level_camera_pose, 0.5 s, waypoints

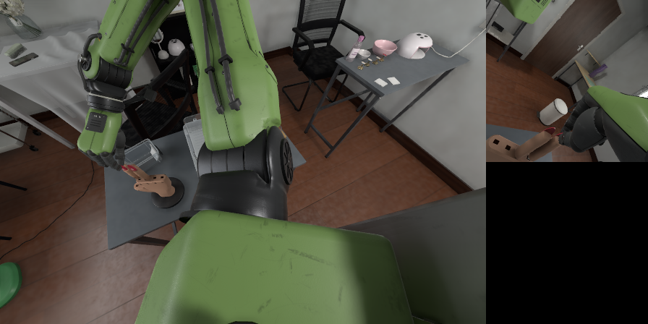R -324 371 203, -23 95 -20, -6 -22 -97, 0, tips 15 42 124, 17 54 126, 6 45 62, -10 43 56. Base. Head -82 60. Camera 1362, 0 87 49, 100 0 0
R419593301477595480494478403000t500500500i500500500m500500500r500500500 B500500500 E500500

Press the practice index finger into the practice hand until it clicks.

R419594300475595481493478403000t505517493i503482493 E501500
